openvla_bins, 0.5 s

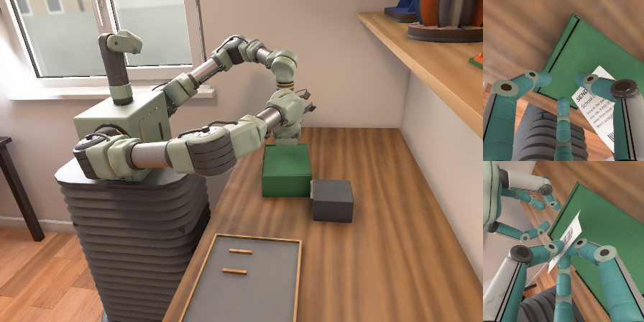R 149 -93 1124, 12 22 97, -1 98 -22, 0, tips 0 -7 145, 5 4 143, -5 3 143. L 162 -112 1234, 7 89 46, 81 22 -55, 36, tips 0 26 147, 23 -13 147, -22 -13 147. Base. Camera 622, -7 -89 -46

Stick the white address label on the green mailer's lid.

129 147 135 127 117 122 49 128 128 128 128 128 128 128 128 128 128 128 128 128 128 128 65 128 128 128 128 128 128 128 128 128 128 128 128
